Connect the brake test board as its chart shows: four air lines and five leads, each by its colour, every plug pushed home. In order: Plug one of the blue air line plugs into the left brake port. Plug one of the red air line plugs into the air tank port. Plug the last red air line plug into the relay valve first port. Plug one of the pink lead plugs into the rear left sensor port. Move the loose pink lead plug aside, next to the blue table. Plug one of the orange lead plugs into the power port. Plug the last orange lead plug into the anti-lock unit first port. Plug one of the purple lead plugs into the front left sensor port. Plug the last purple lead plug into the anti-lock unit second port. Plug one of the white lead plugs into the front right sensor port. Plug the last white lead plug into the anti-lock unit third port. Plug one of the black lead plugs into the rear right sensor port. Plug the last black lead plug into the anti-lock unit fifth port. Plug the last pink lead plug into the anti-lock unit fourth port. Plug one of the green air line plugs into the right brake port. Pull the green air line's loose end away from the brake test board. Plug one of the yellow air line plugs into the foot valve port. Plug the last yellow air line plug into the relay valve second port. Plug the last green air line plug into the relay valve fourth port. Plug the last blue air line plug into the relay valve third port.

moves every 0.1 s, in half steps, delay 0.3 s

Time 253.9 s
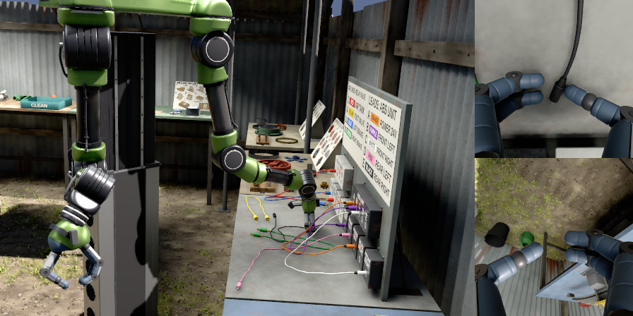C513 R414639513515596478583500555025t500479630i512520631m488520631e394601616 L584686730516599497521500598025t500522629i512480630m488480630e497601683

L496452500
L496444500
L496452500
L498470499
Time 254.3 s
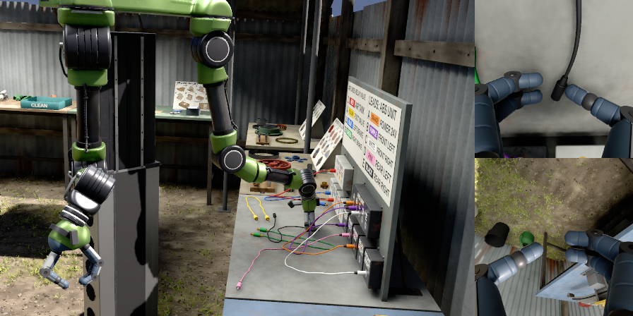C513 R414639513514596478583500555025t500479630i512520631m488520631e394601616 L584684730516599497521500598025t500522630i512479631m488480631e496601683

hold
hold
L497498501
hold
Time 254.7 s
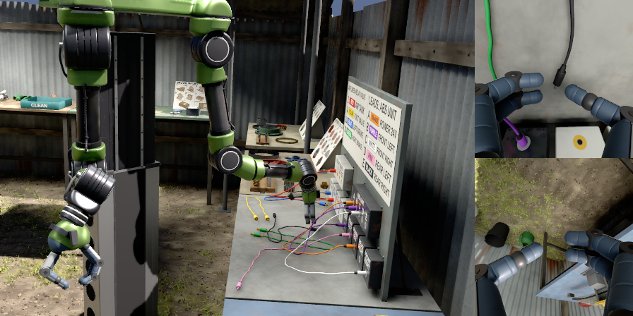C513 R413639513515596478583500555025t500479630i512520631m488520631e394601616 L584676730516599497521499598025t500521630i512480631m488480631e494601682

hold
hold
hold
hold
